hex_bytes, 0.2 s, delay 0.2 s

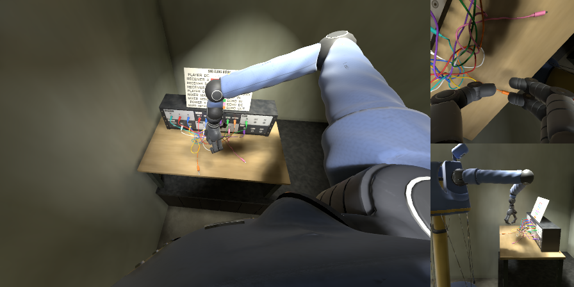R -14 696 503, -6 100 -3, 47 0 -88, 21, tips 0 -23 159, 15 21 160, -15 22 160. Head -19 53. Camera 853, 1 80 60, 100 -1 0

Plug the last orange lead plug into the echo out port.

6817C48C27C58283CADBC800800800800800800800800800800800
